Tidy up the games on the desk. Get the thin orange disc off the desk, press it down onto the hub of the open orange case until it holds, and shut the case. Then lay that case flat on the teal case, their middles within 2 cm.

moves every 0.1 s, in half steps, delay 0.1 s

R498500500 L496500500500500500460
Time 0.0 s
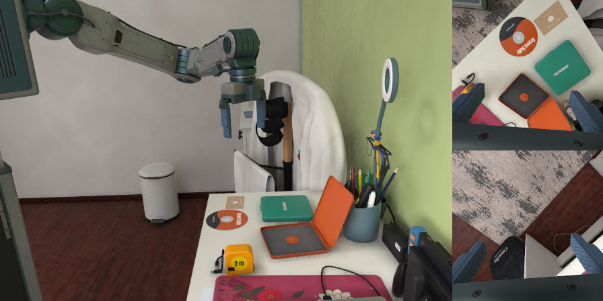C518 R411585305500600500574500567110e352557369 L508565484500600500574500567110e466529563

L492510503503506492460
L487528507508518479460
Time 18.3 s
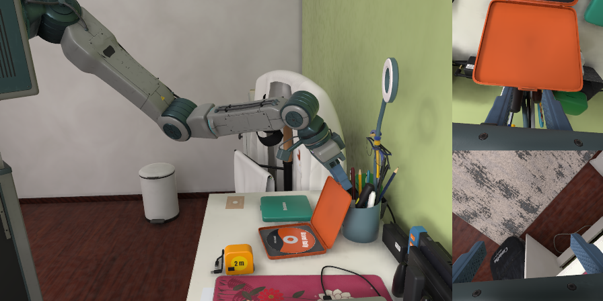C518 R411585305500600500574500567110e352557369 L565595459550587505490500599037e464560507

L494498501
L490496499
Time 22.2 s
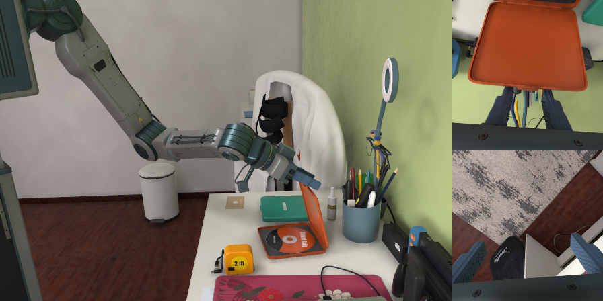C518 R411585305500600500574500567110e352557369 L547592457584554509490500599037e440578518

L423542491496500522500
L413554492495500533500
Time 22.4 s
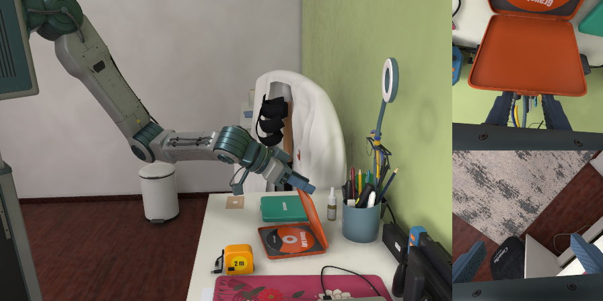C518 R411585305500600500574500567110e352557369 L542595457582557508490500599037e438579518

L413564492496500539500
L419574494496500539500
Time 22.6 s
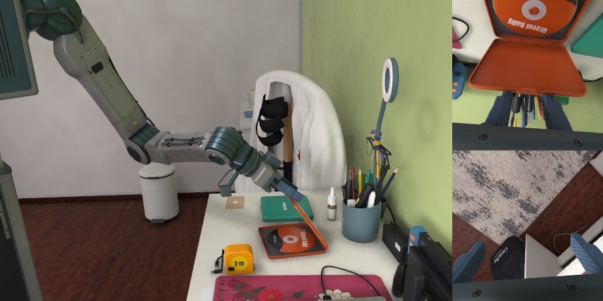C518 R410585305500600500574500567110e352557369 L535600456575565507490500599037e435580519

L429578493497500532500
L441576496498500522500
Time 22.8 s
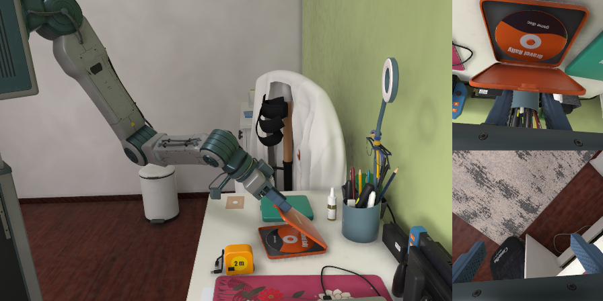C518 R411585305500600500574500567110e352557369 L528606455567574507490500599037e432581519

L453570497
L466560497
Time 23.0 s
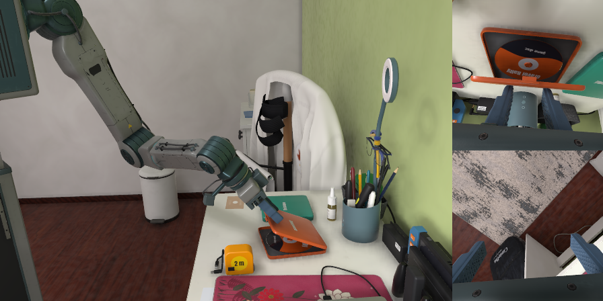C518 R411585305500600500574500567110e352557369 L523613455562578506490500599037e430582519

L476550496
L484538498
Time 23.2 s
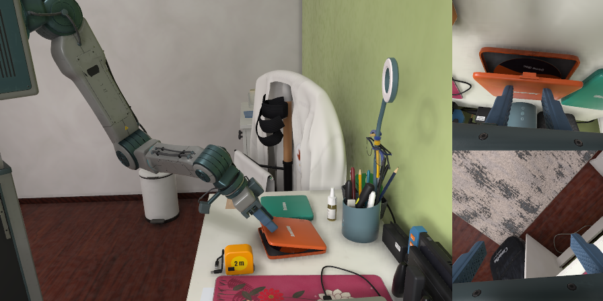C518 R411585305500600500574500567110e352557369 L521618455562578506490500599037e427584518

L490524499
hold
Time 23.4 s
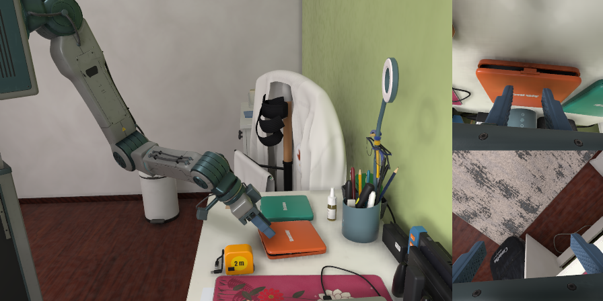C518 R411585305500600500574500567110e352557369 L519621454562578506490500599037e424585518

hold
hold
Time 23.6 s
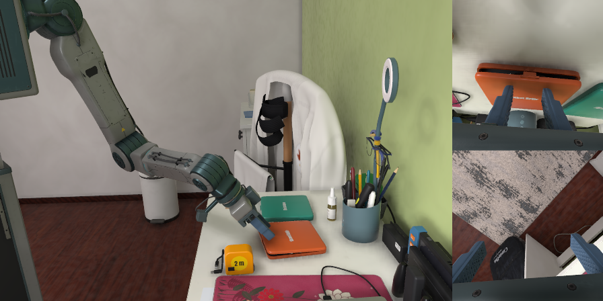C518 R411585305500600500574500567110e352557369 L519622454562578506490500599037e424585518

L498500502
L501500506
L501500510500500502500
L501500512
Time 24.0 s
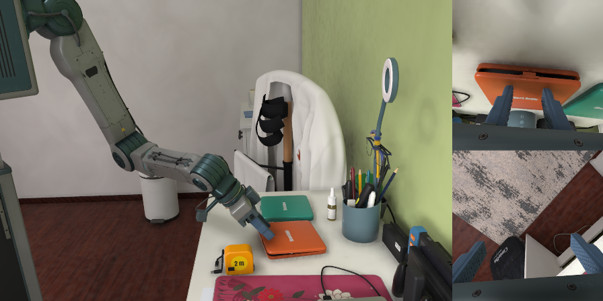C518 R411585305500600500574500567110e352557369 L519622455562578506490500599037e424585518

L501504512
L499510508
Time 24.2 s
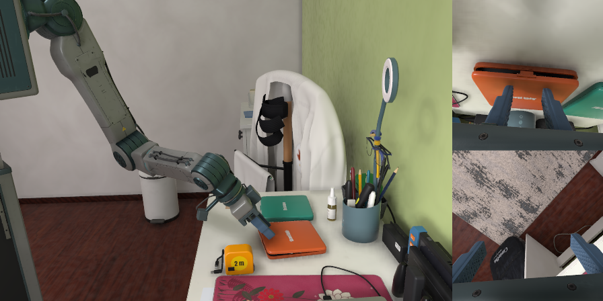C518 R411585305500600500574500567110e352557369 L519622455561579506490500599037e424584519

L498514504
L496514500
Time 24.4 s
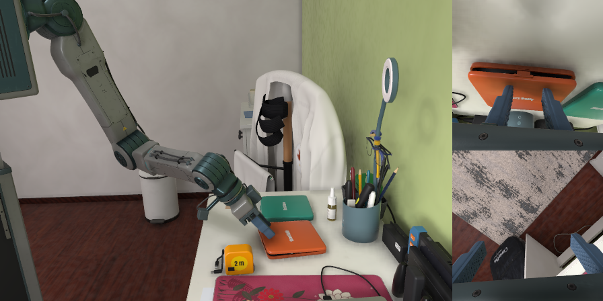C518 R411585305500600500574500567110e352557369 L519623456561579506490500599037e425584520

L496516500
L496520500
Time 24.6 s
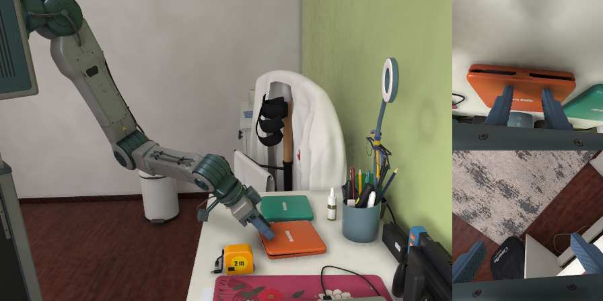C518 R410585305500600500574500567110e352557369 L519623456561579506490500599037e424584520

L496522502
L498520502
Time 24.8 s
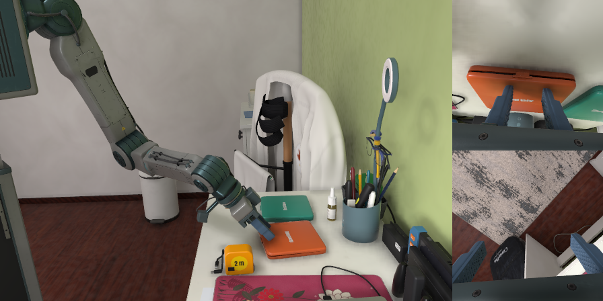C518 R410585305500600500574500567110e352557369 L519624456561579506490500599037e424585519

L496526502
L496530502
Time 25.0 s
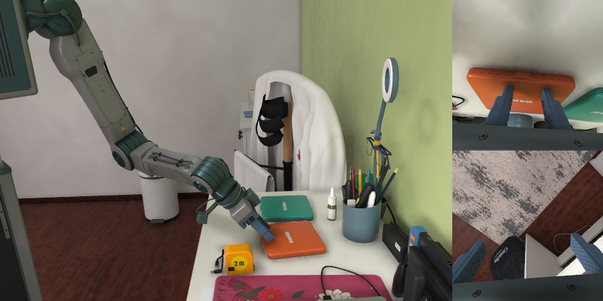C518 R410585305500600500574500567110e352556369 L519624456562578506490500599037e424585519

L496536502
L496540502
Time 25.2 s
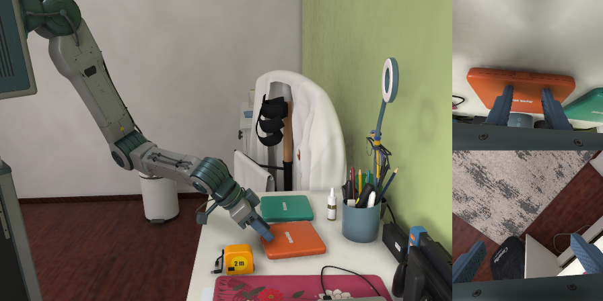C518 R410585305500600500574500567110e352556369 L519624456563578506490500599037e423585519

L502506500500500502500
L502506502500500504500
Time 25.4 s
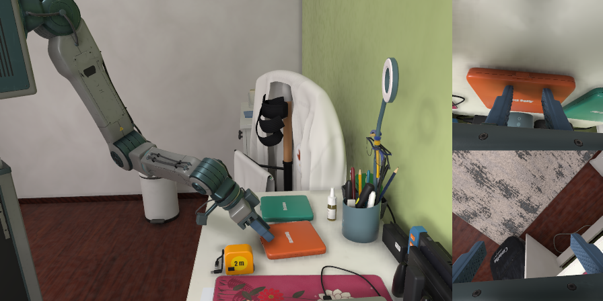C518 R410585305500600500574500567110e352556369 L519625456563577506490500599037e423585519

L502506502
hold
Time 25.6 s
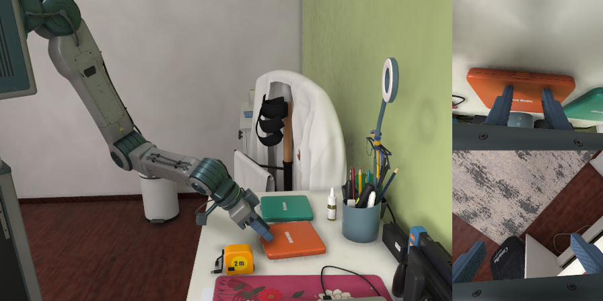C518 R410585305500600500574500567110e352556369 L519624456563577507490500599037e423585519

hold
hold
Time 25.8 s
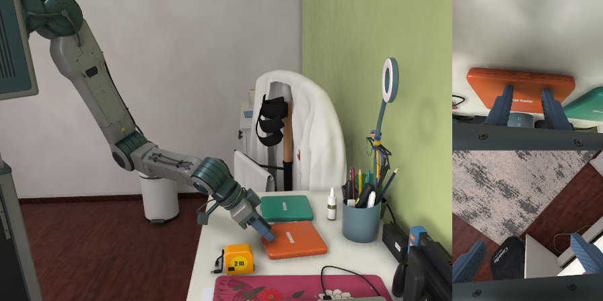C518 R411585305500600500574500567110e352557369 L520624456563578507490500599037e423585519

hold
L492494501499500508500
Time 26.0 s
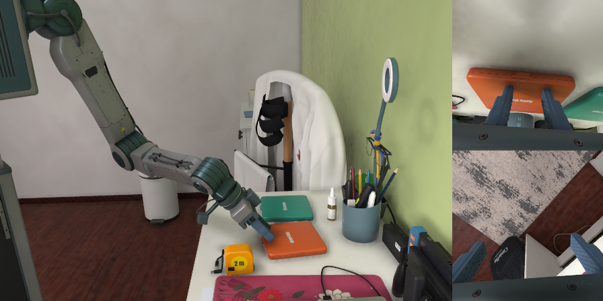C518 R410585305500600500574500567110e352557369 L519624456562578506490500599037e423585519

L484482498499500512500
L467482489498500522500
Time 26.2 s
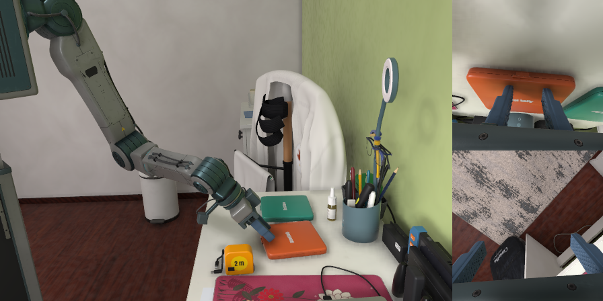C518 R410585305500600500574500567110e352557369 L519624456562579506490500599037e424585519

L450494485497502528500
L448514485497502530500
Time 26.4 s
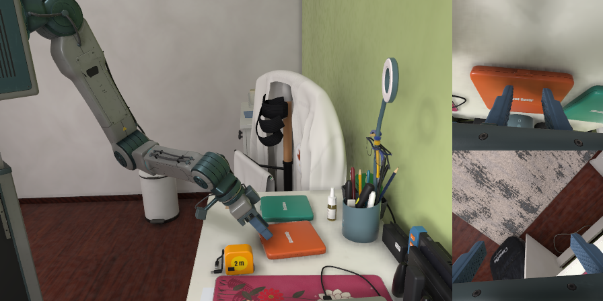C518 R411585305500600500574500567110e352557369 L517623456557582506490500599037e425584520

L459530490498500524500
L483536494499500514500
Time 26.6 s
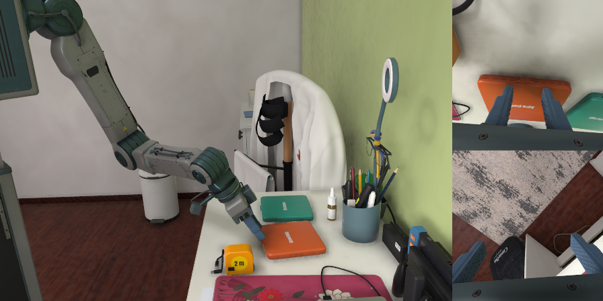C518 R411585305500600500574500567110e352557369 L512623454549587505490500600037e425584519

L502534500
L516522502
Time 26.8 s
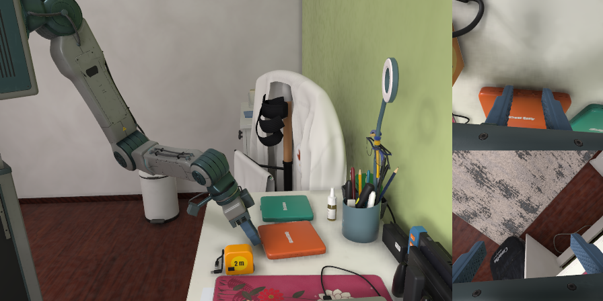C518 R410585305500600500574500567110e352557369 L510626454544590505490500600037e425584518

L520512504
hold
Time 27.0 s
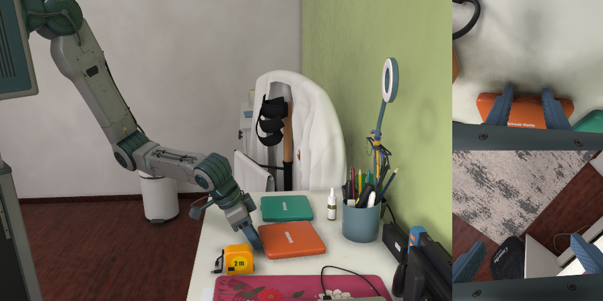C518 R411585305500600500574500567110e352557369 L511629454544590505490500600037e425584517

hold
hold
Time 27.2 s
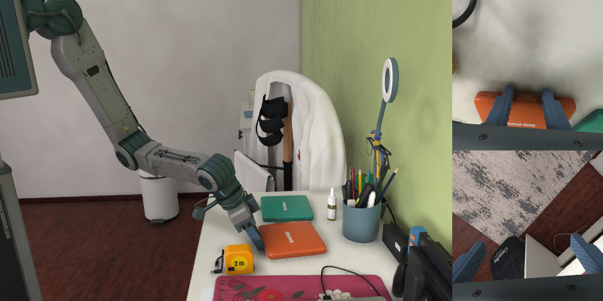C518 R411585305500600500574500567110e352557369 L513629454544590505490500600037e427584517

L500500500
hold
L500500500500500500463
hold
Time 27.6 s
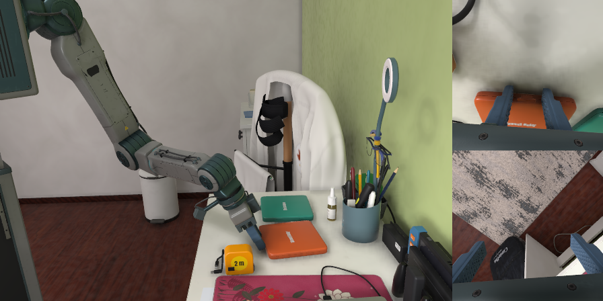C518 R411585305500600500574500567110e352557369 L513629454544590505490500600037e427584517

hold
hold
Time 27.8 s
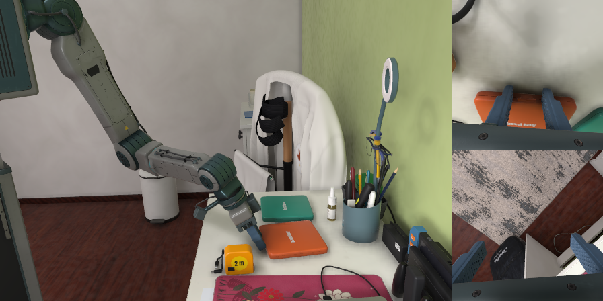C518 R411585305500600500574500567110e352557369 L514629454544590505490500600037e427584517

hold
hold
